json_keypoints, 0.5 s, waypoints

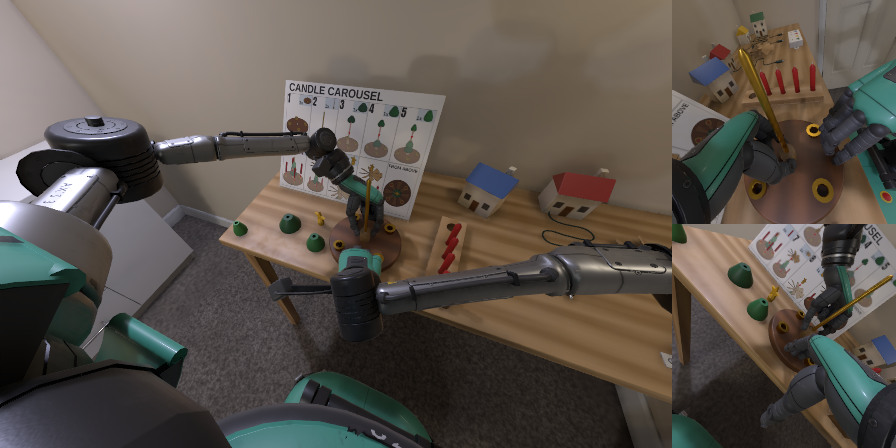R 331 107 30, 3 0 -100, 96 29 3, 96, tips 15 -12 123, 21 106 124, 4 106 125, -13 107 122, -28 104 102. L 464 118 49, -38 -12 -92, -30 95 0, 10, tips 16 -29 124, 16 -64 126, 7 -44 66, -10 -40 59, -21 -40 53. Base. Head 23 42. Camera 137 32 474, 58 29 -76, 38 -92 -6
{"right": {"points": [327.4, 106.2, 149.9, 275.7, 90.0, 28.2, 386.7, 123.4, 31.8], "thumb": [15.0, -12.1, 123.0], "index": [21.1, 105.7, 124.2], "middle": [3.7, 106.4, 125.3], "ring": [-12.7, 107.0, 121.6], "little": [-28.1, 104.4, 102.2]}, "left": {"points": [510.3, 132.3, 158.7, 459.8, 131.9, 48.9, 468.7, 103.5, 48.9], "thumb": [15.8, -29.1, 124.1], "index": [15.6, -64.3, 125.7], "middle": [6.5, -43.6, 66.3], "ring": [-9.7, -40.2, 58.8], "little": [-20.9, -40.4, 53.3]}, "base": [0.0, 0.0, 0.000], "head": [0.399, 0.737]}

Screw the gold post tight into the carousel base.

{"right": {"points": [329.4, 105.4, 143.2, 277.3, 89.2, 23.4, 381.1, 120.2, 23.1], "thumb": [14.9, -12.0, 123.1], "index": [21.1, 105.6, 124.3], "middle": [4.0, 97.5, 127.6], "ring": [-12.8, 107.2, 121.5]}, "left": {"points": [505.3, 89.0, 157.8, 469.7, 124.2, 48.3, 458.7, 107.6, 48.3], "thumb": [16.7, -43.9, 120.0], "index": [18.0, -48.2, 120.8], "middle": [6.6, -44.6, 63.2], "ring": [-9.7, -40.9, 57.1], "little": [-21.2, -41.3, 51.0]}, "base": [0.0, 0.1, 0.000]}
